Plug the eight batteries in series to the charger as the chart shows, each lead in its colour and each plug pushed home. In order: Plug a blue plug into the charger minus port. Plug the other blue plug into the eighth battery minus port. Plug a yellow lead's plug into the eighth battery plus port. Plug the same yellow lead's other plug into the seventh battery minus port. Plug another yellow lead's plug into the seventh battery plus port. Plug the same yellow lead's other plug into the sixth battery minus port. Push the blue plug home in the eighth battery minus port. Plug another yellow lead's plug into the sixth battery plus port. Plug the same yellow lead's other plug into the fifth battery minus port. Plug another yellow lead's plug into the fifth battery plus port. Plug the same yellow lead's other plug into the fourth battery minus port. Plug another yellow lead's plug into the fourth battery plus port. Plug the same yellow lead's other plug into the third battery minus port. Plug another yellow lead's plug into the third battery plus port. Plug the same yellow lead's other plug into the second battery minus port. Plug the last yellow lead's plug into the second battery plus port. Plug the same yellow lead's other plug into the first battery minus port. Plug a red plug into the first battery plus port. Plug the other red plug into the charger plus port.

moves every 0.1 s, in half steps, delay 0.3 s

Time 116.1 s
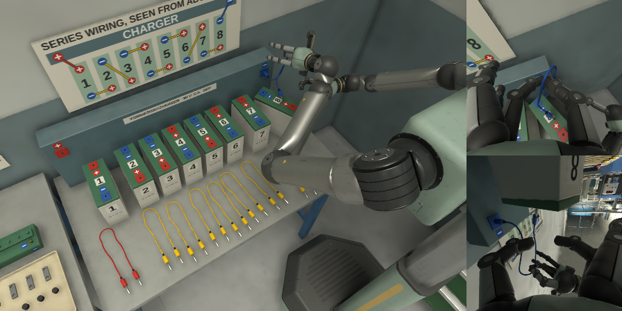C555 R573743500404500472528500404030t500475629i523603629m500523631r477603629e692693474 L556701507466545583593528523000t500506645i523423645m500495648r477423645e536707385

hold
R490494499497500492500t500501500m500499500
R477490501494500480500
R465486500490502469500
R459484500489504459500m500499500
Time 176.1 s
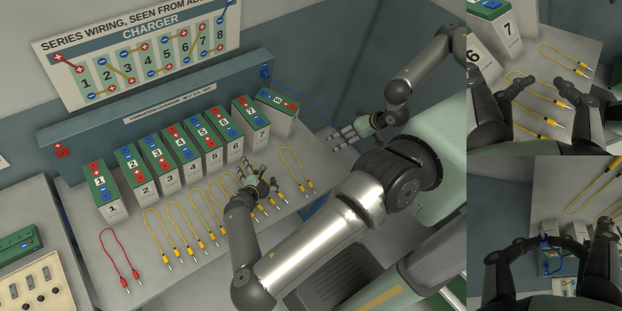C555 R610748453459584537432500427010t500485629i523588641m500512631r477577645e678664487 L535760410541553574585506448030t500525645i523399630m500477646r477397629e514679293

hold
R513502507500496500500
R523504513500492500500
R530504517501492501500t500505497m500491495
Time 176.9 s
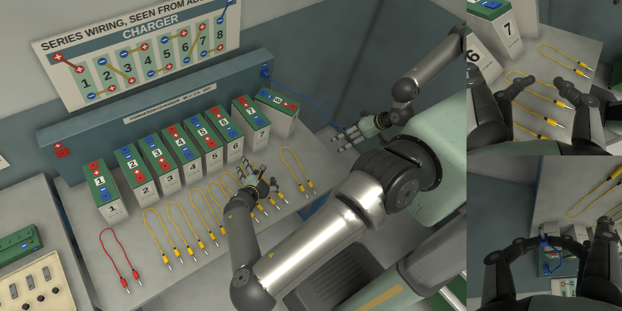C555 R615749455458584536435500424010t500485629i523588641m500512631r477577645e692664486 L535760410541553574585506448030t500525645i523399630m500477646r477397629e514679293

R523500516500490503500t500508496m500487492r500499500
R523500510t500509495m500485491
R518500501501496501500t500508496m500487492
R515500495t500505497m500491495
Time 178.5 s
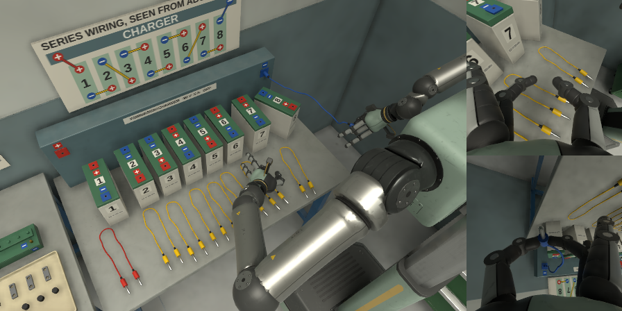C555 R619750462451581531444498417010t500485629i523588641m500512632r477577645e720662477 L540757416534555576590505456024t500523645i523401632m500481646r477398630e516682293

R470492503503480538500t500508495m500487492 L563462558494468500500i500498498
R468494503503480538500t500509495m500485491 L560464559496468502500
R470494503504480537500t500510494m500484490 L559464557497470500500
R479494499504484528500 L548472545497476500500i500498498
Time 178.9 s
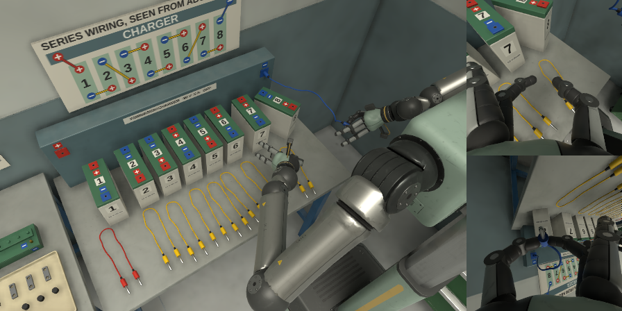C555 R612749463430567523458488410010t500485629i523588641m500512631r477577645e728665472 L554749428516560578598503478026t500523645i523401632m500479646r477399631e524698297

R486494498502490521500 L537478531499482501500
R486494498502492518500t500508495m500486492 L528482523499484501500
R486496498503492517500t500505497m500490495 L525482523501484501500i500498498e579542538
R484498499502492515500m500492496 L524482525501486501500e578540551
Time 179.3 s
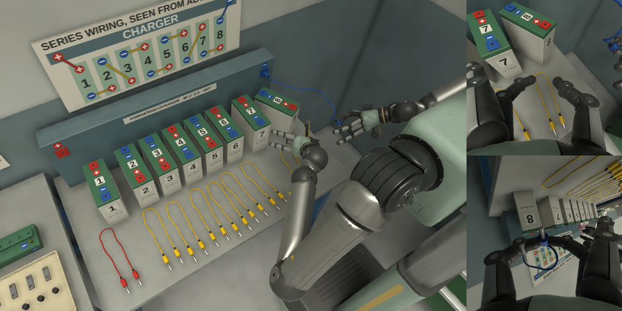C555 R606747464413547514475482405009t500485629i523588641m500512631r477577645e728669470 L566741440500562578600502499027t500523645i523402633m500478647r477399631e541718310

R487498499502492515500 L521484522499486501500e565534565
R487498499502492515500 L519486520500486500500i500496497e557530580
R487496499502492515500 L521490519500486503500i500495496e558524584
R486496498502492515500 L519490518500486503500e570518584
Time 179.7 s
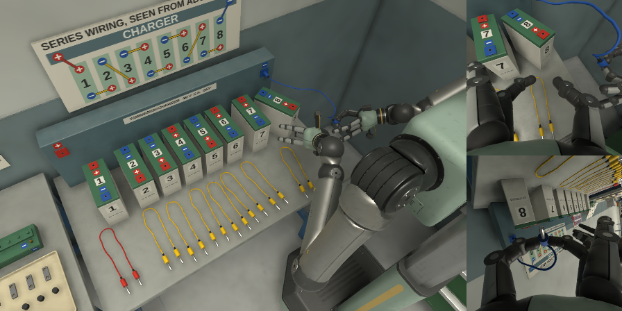C555 R603747464407536509483480403010t500485629i523588641m500512631r477577645e726672471 L572738446491562578600502509027t500523645i523404635m500478647r477399631e557728318

R480496498504492520500 L521488519499486501500i500496496e589512577
R470494500504488528500 L525488520499486501500i500496497e610506566
R465494500503484535500 L518490516499488501500e595498547
R465494500504484537500m500491495 L507494507i500496496e551496525
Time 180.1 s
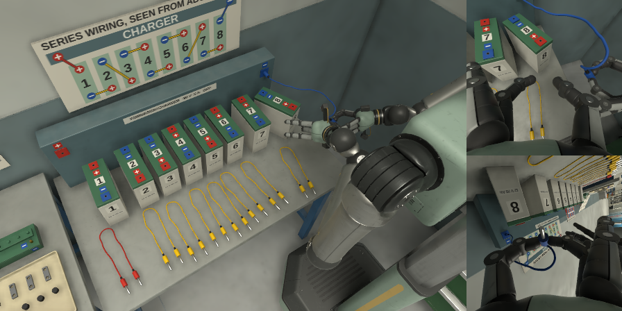C555 R600746464403525504491480402010t500485629i523588641m500512631r477577645e723675471 L578735451485562577598502518027t500523645i523401633m500478647r477399631e570733334

R463494499506484538500t500506496m500490494 Li500498498
R460494499506484538500t500507496m500488493 L496500496500498500500
R462494500503486538500t500508495m500487492
R465492500503486538500t500509495m500485492 L500498497
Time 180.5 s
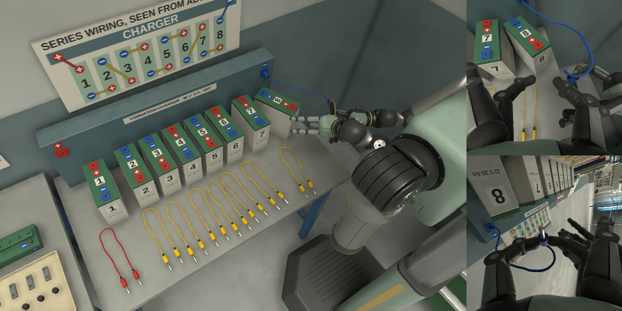C555 R593745464400501494506483402010t500485629i523588641m500512631r477577645e714685472 L582732455479563575597502525027t500523645i523398630m500478647r477399631e587733344

R465494500504488537500t500510494m500484490
R463492499504488539500
R467494497504490534500
R474496498502492524500
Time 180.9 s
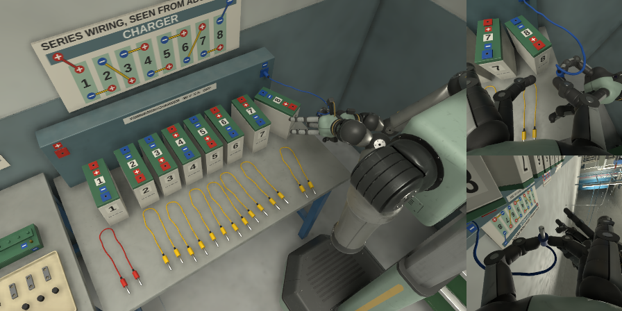C555 R585743465405473482521490403009t500485629i523588641m500512631r477577645e700701467 L581733455479563575597502526027t500523645i523397629m500478647r477399631e588733344

R484496499501496517500t500508495m500486492
Rt500506497m500491495e468520470
Rt500505497m500492496
hold
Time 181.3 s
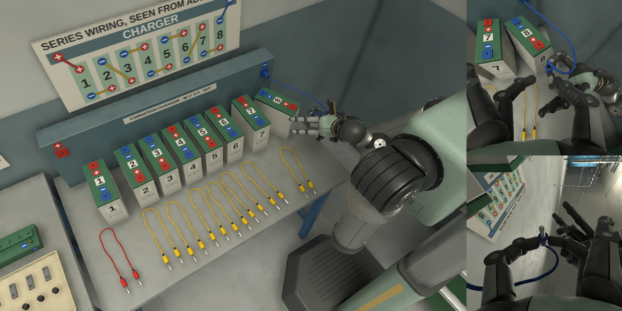C555 R579742465416453473531499405009t500485629i523588641m500512631r477577645e683717452 L581733455479563575597502526027t500523645i523397629m500478647r477399631e588733344

hold
hold
hold
R497498497 L496498496
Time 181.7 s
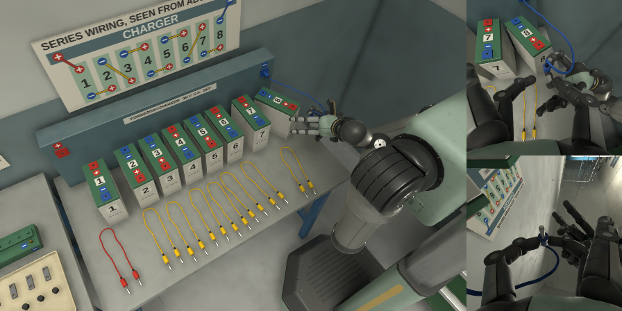C555 R578742465418450473531500405009t500485629i523588641m500512632r477577645e679720449 L582733455479563575597502526027t500523645i523397629m500478647r477399631e588733344

hold
hold
hold
L499504510506500497500e489502482
L498510520511500494500e483502465
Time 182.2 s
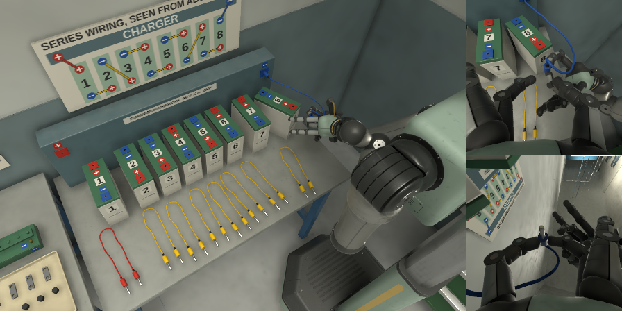C555 R578742465418450473531500405009t500485629i523588641m500512632r477577645e679720449 L581733454479563575597502526027t500523645i523397629m500478647r477399631e587733344

L497514521511500494500e476502464
L498512517511502494500e469502471
L500506508507502495500e475500483
hold
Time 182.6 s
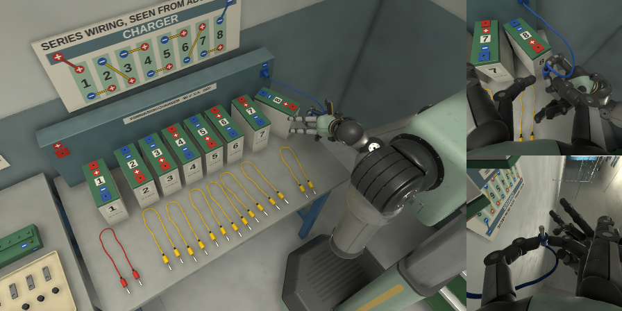C555 R578742465418450473531500405009t500485629i523588641m500512632r477577645e679720449 L581734458480560577597499526027t500523645i523397629m500478647r477399631e586733340

L501498499
hold
hold
hold
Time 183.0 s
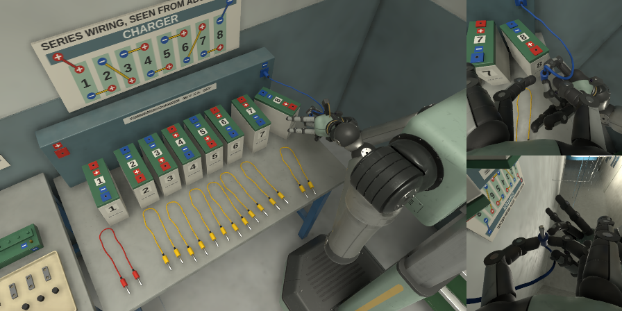C555 R578742465418450473531500405009t500485629i523588641m500512632r477577645e679720449 L580736460482558579597496526027t500523645i523397629m500478647r477399631e582733337

L496500502493500496500
L495500506487500493500
L496502510488500495500
L496508513493500496500
L495512514
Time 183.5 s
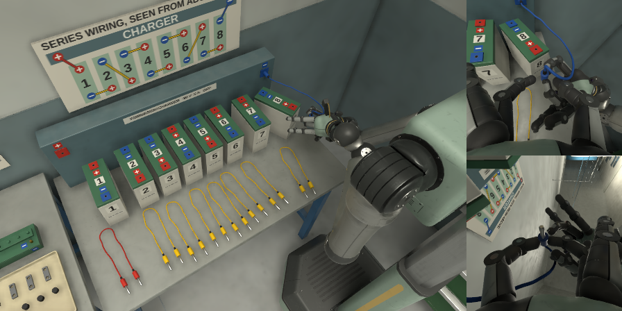C555 R578742465418450473531500405009t500485629i523588641m500512632r477577645e679720449 L580736460482560578597495526027t500523645i523397629m500478647r477399631e582734338

L496512513
L499506507500500500500
hold
hold
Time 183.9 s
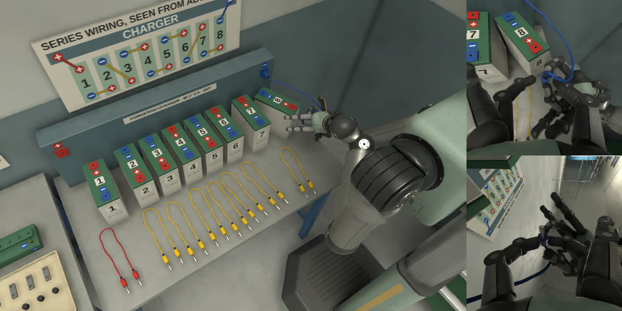C555 R578742465418450473531500405009t500485629i523588641m500512631r477577645e679720449 L579738463484565574596494526027t500523645i523397629m500478647r477399631e583733343

L500498497t500499501m500502500
Lt500496501m500505500
Lt500496500m500505500
Lt500494500m500505500
Lt500494500m500505500
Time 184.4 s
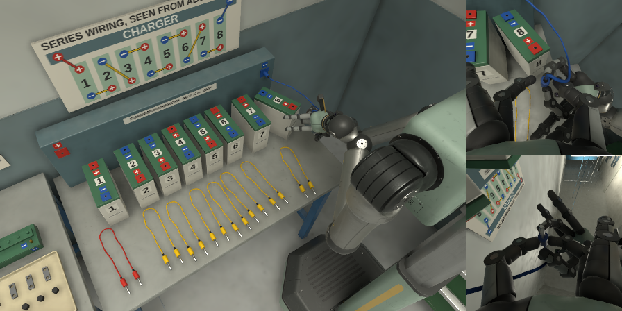C555 R578742465418450473531500405009t500485629i523588641m500512631r477577645e679720449 L579739464484565574596494526027t500523645i523397629m500479647r477399631e584733344

Lm500505500
Lt500499500m500506500
Lm500506500
Lt500493498i500501501m500508497r500499499
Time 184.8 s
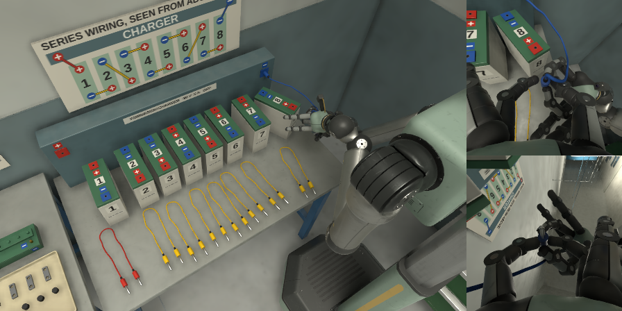C555 R578742465418450473531500405009t500485629i523588641m500512632r477577645e679720449 L579739464484565574596494526017t500518645i523397629m500484647r477399631e584733344

Lt500483494i500506505m500521490r500502501
Lt500475489m500532481r500505504
Lt500475487i500506505m500534479r500507505
Li500506505r500505504
Lt500476488i500506505r500503502
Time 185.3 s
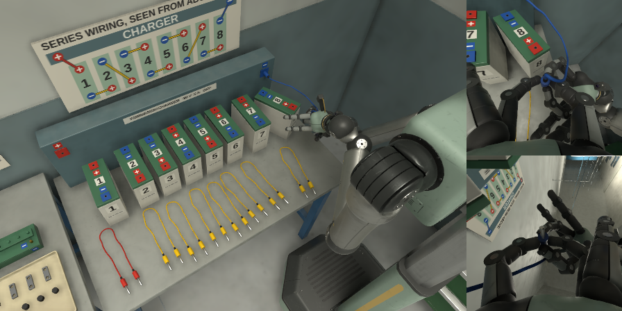C555 R578742465418450473531500405010t500485629i523588641m500512632r477577645e679720449 L579739464484565574596494526010t500516645i523400631m500488647r477401633e584733344

Li500507505r500501501
Li500507504r500501501
Li500505503r500502502
Li500506503r500502501
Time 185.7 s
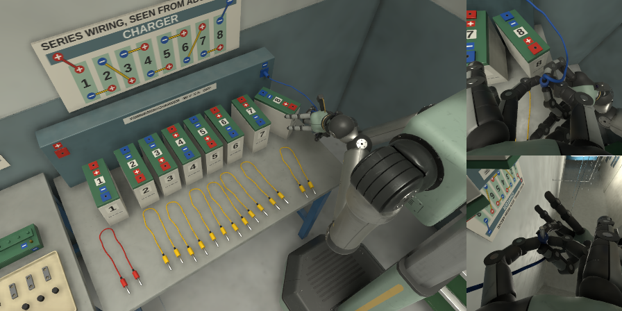C555 R578742465418450473531500405009t500485629i523588641m500512632r477577645e679720449 L579739464484565574596494526009t500515645i523406636m500488647r477409639e584733344

Li500507504
Lr500501501
Rm500490495 Li500506503r500503502
Rt500505498m500491495 Li500503501
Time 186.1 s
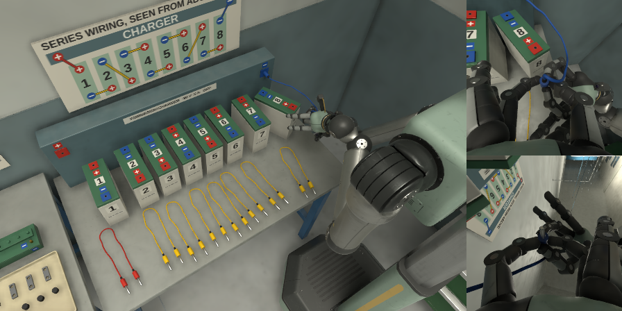C555 R578742465418450473531500405009t500485629i523588641m500512632r477577645e679720449 L579739464484565574596494526009t500515645i523413640m500488647r477412640e584733344

Rt500506497m500490494 Lt500483492i500496498m500525486r500499499
Rt500507497m500488493 Lt500496497i500486492m500507495r500493495
Rt500505498m500491495 Lt500505500i500483489m500494499r500485489
Lt500507500i500487491m500492500
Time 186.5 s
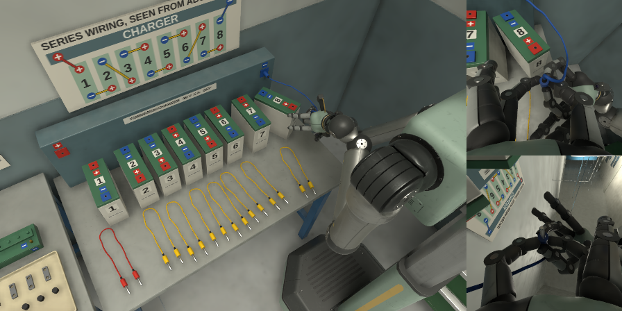C555 R578742465418450473531500405009t500485629i523588641m500512632r477577645e679720449 L579739464484565574596494526009t500515645i523420644m500488647r477414642e584733344

Li500488491m500492500r500491493
Lt500505501m500495501r500495495
Rt500505497 Lt500504500m500499500r500497497
hold
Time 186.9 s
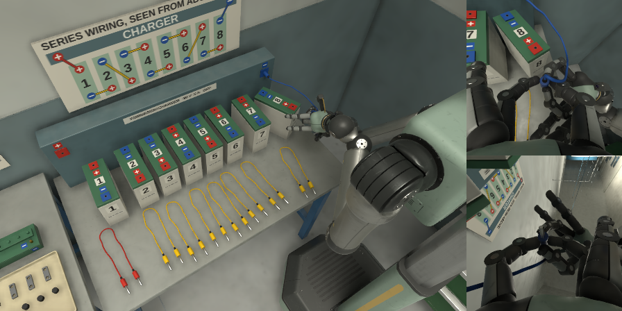C555 R578742465418450473531500405009t500485629i523588641m500512632r477577645e679720449 L579739464484565574596494526017t500518645i523405635m500484646r477402634e584733344

Lm500501500r500496496
Lr500496496
L501504499t500499500
L501510499m500501500r500497497
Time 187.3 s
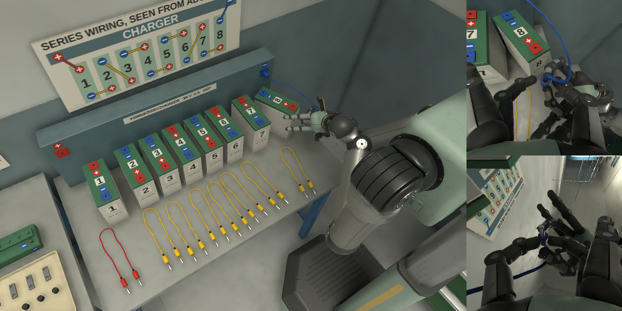C555 R578742465418450473531500405009t500485629i523588641m500512632r477577645e679720449 L579739464484565574596494526026t500523645i523397629m500480646r477400632e584733344

Lt500495500m500505500
hold
Lt500495500m500505500r500497497
L500498497t500495500m500505500
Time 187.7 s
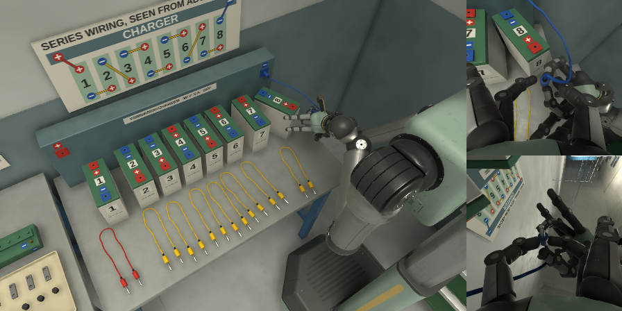C555 R578742465418450473531500405009t500485629i523588641m500512632r477577645e679720449 L579740464484565574596494526025t500523645i523397629m500481646r477400632e584733342

Lt500495500m500505500
Lt500495500m500505500
Lt500495498m500508497
Lt500486494i500503502m500521490r500499499
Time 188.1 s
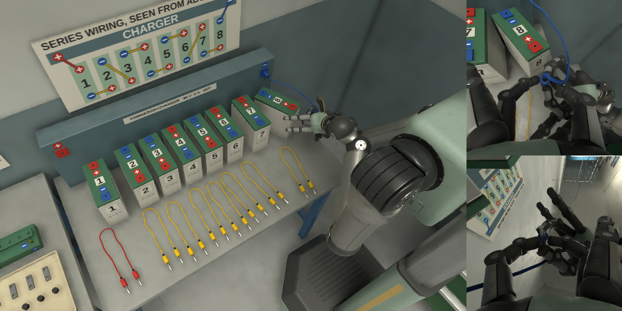C555 R578742465418450473531500405009t500485629i523588641m500512632r477577645e679720449 L579740464484565574596494526015t500519645i523397629m500486647r477401632e584733342

Lt500478489i500506505m500533481r500502502
Lt500476488i500508507m500534479r500505504
Lt500477489i500507505m500534480r500506504
Li500505503r500506504
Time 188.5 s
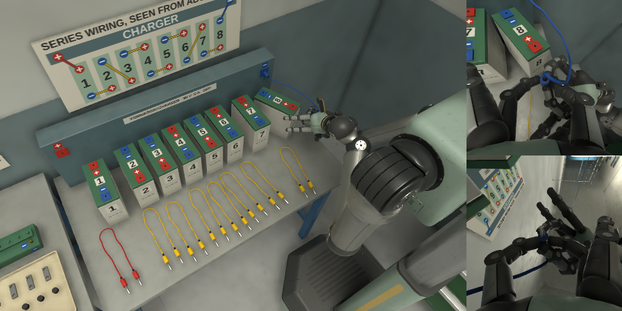C555 R578742465418450473531500405009t500485629i523588641m500512632r477577645e679720449 L579740464484565574596494526011t500516645i523398630m500488647r477402633e584733342

Li500504503r500505504
Li500506504r500507504
Li500507504
Li500503502r500504502
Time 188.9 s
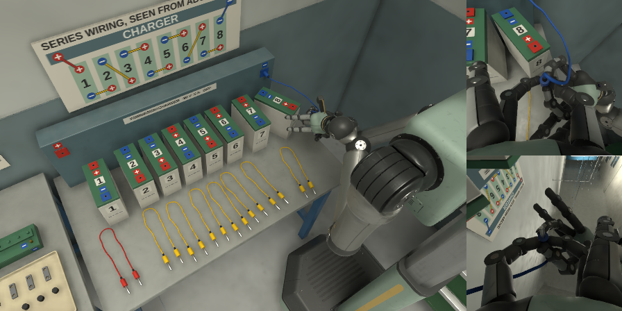C555 R578742465418450473531500405009t500485629i523588641m500512632r477577645e679720449 L579740464484565574596494526009t500515644i523409638m500488646r477408638e584733342

Li500502501r500504502
Li500502501r500505502
Li500501501
Li500502501r500504502
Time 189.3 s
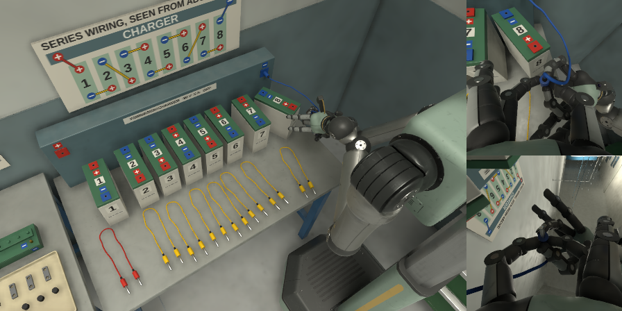C555 R578742465418450473531500405009t500485629i523588641m500512632r477577645e679720449 L579740464484565574596494526009t500515644i523414642m500488646r477415642e584733342

Rt500504498m500493496
Rt500501499m500497499 Li500498499r500502501
Rt500499500m500501500 Li500500499
hold
Rt500499500m500501500 Li500499499
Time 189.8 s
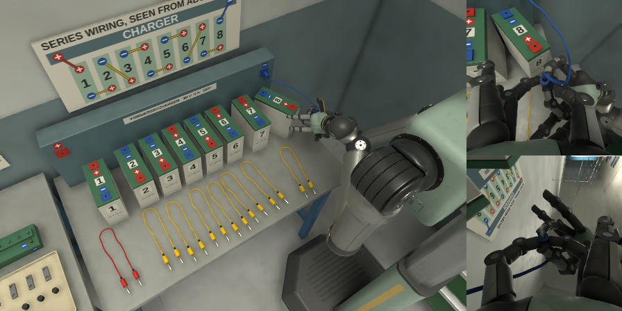C555 R578742465418450473531500405009t500485629i523588641m500512632r477577645e679720449 L579740464484565574596494526009t500515644i523417643m500488646r477421645e584733342

Rt500498500m500501500 Li500503501
Rt500496500m500503500 Li500505502
Rt500492500i500505497m500508499r500508496
Rt500492500i500507495m500509498r500516491
Rt500496500i500510493m500506499r500517491 Lt500483493i500503501m500526486r500501500
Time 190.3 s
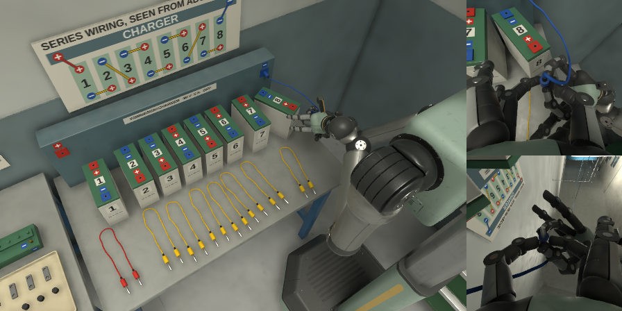C555 R578742465418450473531500405013t500483629i523588641m500514632r477577645e679720449 L579740464484565574596494526009t500515644i523416642m500488646r477422645e584733342

Ri500506495m500502499r500516490 Lt500489496i500503502m500518492r500502501
Ri500504496r500511492 Lt500490497i500502501m500517493
Ri500506494r500507494 Lt500490496r500500501
Ri500506495 Lr500499500
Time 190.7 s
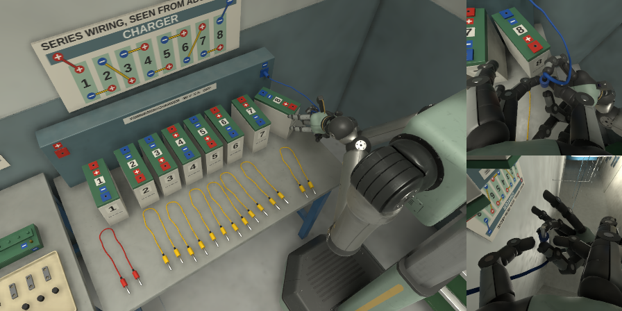C555 R578742465418450473531500405028t500477629i523593637m500522631r477590639e679720449 L579740464484565574596494526009t500515644i523422644m500488646r477422645e584733342

Rr500503497
Rr500503497
R504500498r500504497
R519508504
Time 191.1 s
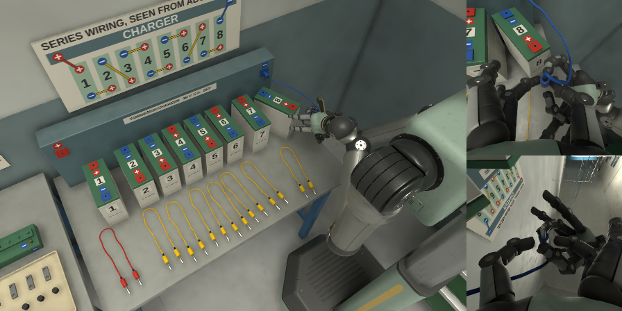C555 R578742465418450473531500405028t500477629i523600631m500522630r477600632e679720449 L579740464484565574596494526010t500516645i523424646m500488647r477423646e584733342

R536520509t500501499m500499500r500503498
R551524512t500502499i500499501m500497499r500499500
R557524515498498496500t500501499i500501500m500499500r500499500 L500496500
R547510514495494485500t500501499i500499500m500498499 L495486506
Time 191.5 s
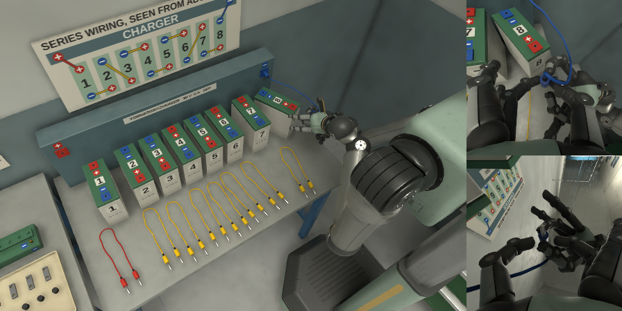C555 R579743465418450473531500405028t500477629i523602629m500522630r477602630e679720448 L579740464484565574596494526010t500516645i523424646m500488647r477423646e584733342

R531496507492490471500t500500501i500500499m500500501e574444576 L488474516500500503500
R530490506489488462500t500500501r500502498e587406603 L473472541499500504500
R536490506487486455500i500502498 L459476565499500507500
R537488504487488452500i500502498r500502498 L448478580499500507500
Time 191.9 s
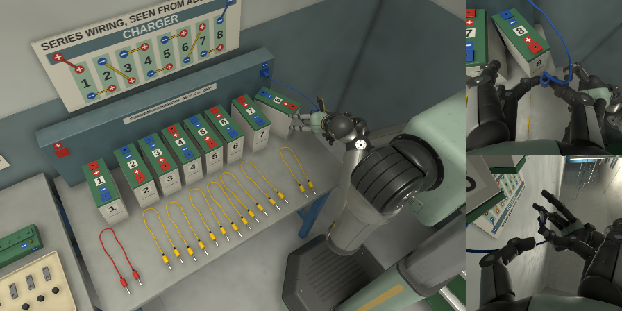C555 R590747468416454472533497406025t500478628i523603629m500520630r477598633e686720447 L579739465484565574596494526010t500516645i523424646m500488647r477423646e584733344

R537486504485490451500 L445476583499502507500t500487495i500499500m500520491
R537484501485492451500 L445476583500502508500t500485493m500524488e490480573
R535482503485494451500i500505496 L445474583500502508500t500482492m500527486e465478571
R534482502485498451500 L444474584500502508500t500480491m500530484e456472571
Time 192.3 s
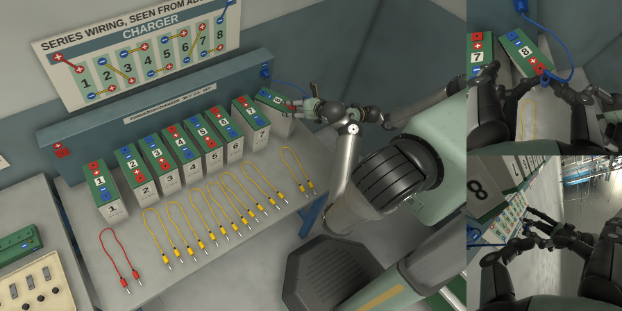C555 R597746470408478468537476410025t500478629i523598633m500520631r477597634e704697468 L571734478481565574597499526010t500516645i523424646m500488647r477423646e582732358

R533482503484498453500e554412506 L441476584500500508500t500479490m500532481e466468572
R533482503484500453500e555428494 L441482573502500507500t500478489m500534480e473468562
R535482503485504451500i500502498e550440487 L440490556500502506500e481474547
R533480503487506452500e543444486 L436502528e493486526
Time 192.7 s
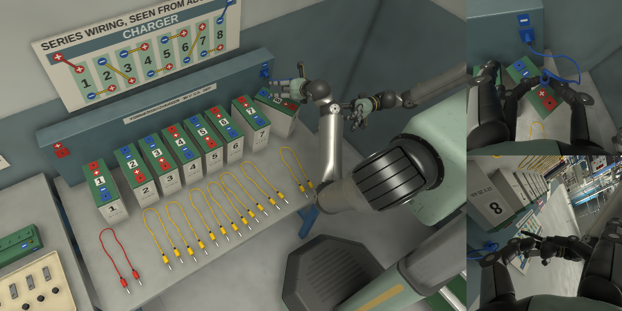C555 R604743471406507466527454416025t500478629i523599632m500520631r477596635e716673476 L559729497478564573597505524009t500515644i523423645m500488647r477423646e576727374

R531482502487506452500 L436514498
R531482502487510452500i500502498 L444522484
R533482503490512452500 L461524483
R533484503490514452500i500503497 L480516489
